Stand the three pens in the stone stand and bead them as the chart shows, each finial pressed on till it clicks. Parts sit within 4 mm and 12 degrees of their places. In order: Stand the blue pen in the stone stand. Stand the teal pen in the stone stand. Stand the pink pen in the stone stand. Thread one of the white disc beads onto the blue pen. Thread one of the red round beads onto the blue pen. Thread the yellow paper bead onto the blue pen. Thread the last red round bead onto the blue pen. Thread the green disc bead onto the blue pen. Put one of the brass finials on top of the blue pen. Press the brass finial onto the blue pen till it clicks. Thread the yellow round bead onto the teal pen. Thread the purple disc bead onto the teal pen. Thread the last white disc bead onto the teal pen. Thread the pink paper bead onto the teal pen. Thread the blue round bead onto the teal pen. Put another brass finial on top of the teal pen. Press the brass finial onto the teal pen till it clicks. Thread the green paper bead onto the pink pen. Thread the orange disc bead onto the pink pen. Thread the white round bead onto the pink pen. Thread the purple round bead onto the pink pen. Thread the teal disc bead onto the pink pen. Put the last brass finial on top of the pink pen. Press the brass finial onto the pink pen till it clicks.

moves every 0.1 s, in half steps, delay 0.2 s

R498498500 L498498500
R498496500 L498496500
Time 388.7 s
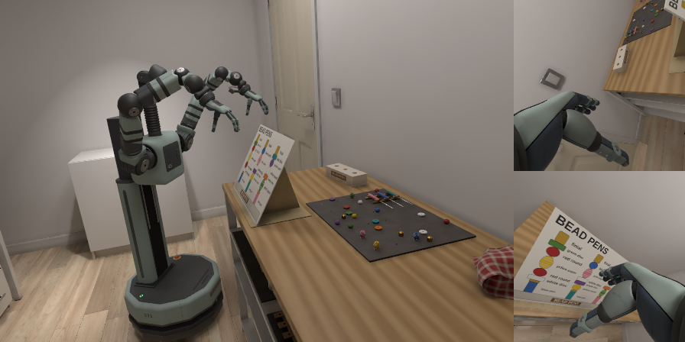C516 R470548571499600500596501472080t513490603i518589604m503590605r489590602e384517569 L499547676499600500404499528081t513510603i518411604m503411605r489410602e428516724

R498488502e502490500 L498488500e502490498
R498476502e502476500 L498476502e502476500
R496464502e502464498 L496464502e502464500
R496454500e504458502 L496454500e502458496
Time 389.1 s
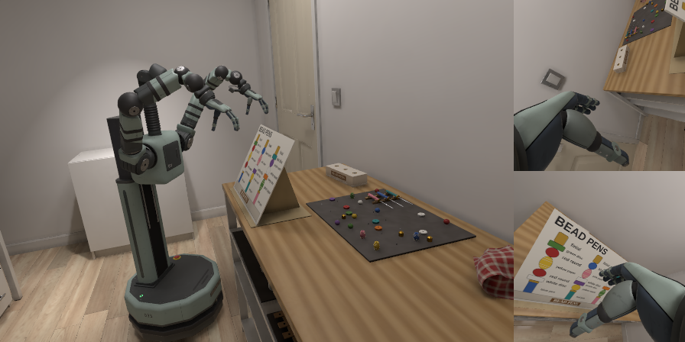C516 R470546571499600500596501472080t513490603i518589604m503590605r489590602e384516569 L499545676499600500404499528081t513510603i518411604m503411605r489410602e428515724

R498446500e505454508 L498444500e501454490
R498448500e505456508 L498448500e501456492
R498454500e504458502 L498456500e502458496
R498458500e504460500 L498458500e502458498
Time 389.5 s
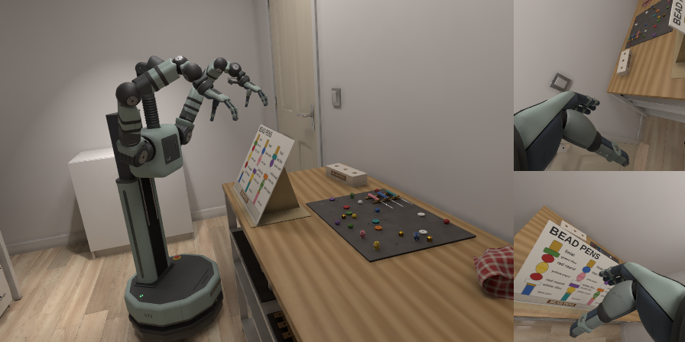C516 R470536571499600500596501472080t513490603i518589604m503590605r489590602e384507570 L499535676499600500404499528081t513510603i518411604m503411605r489410602e428506723

R498458500e502458500 L498456500e502458498
R498458500e502458500 L496456500e502458498
R496456500e502458500 L496456500e502458498
R496456500e504458502 L498456502e504460498
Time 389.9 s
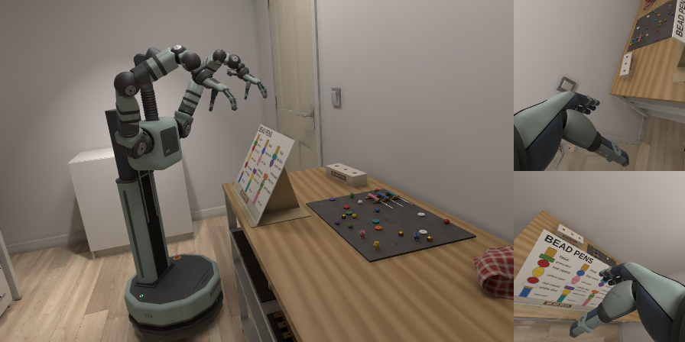C516 R470527570499600500596501472080t513490603i518589604m503590605r489590602e384498570 L499526676499600500404499528081t513510603i518411604m503411605r489410602e428497723

R498456502e504460502 L498458502e504460498
R498458502e504460502 L498458500e502460498
R498460500e504460500 L498460500e502460498
R498458500e502460500 L496458500e502460498
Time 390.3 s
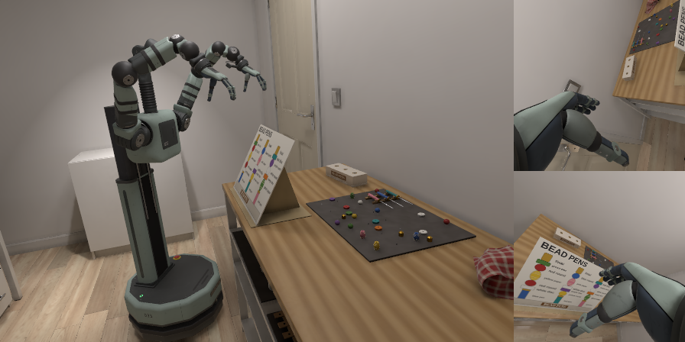C516 R470517571499600500596501472080t513490603i518589604m503590605r489590602e384488570 L499517676499600500404499528081t513510603i518411604m503411605r489410602e428488723

R498458500e502460500 L496458500e502460500
R496456500e502458500 L498456500e502458498
R496458500e502458500 L498458502e504460498
R498464502e502462496 L498464500e504462502
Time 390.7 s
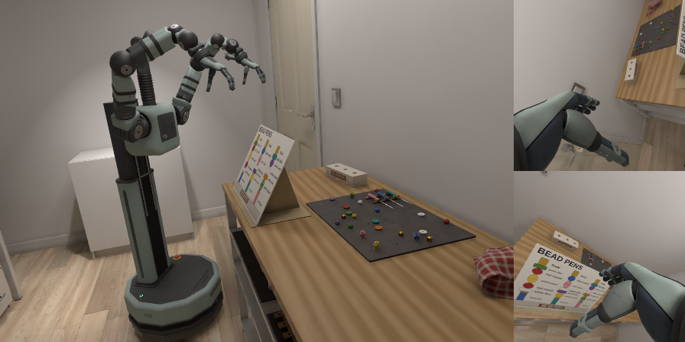C516 R470509570499600500596501472080t513490603i518589604m503590605r489590602e384479570 L499508676499600500404499528081t513510603i518411604m503411605r489410602e427479723

R498474502e503468492 L498474500e507468507
R498486500e504482494 Le504482504
L498496502
hold
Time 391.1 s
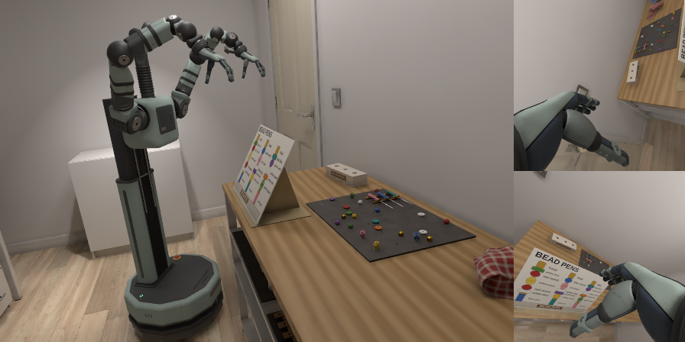C516 R470502571499600500596501472080t513490603i518589604m503590605r489590602e384471569 L499501676499600500404499528081t513510603i518411604m503411605r489410602e428470724

L496496500
hold
hold
B501499500
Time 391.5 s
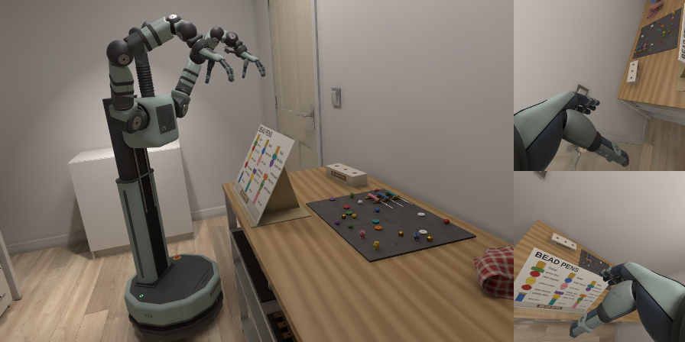C516 R470502570499600500596501472080t513490603i518589604m503590605r489590602e384470569 L499501676499600500404499528081t513510603i518411604m503411605r489410602e428470724

B503495500
B506490500
B509484500
B512479500
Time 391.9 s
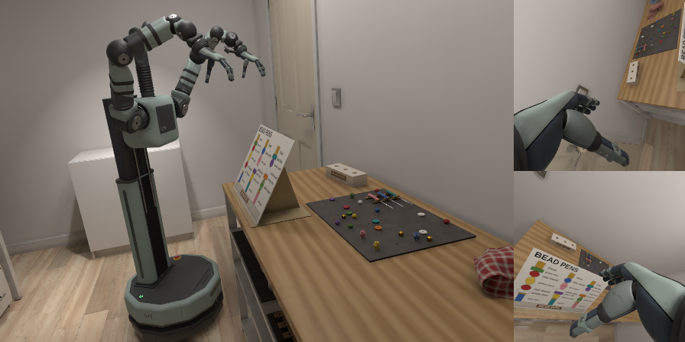C516 R470502570499600500596501472080t513490603i518589604m503590605r489590602e384470568 L499501676499600500404499528081t513510603i518411604m503411605r489410602e428470723

B515475500
B517471500
B520466501
B522461501
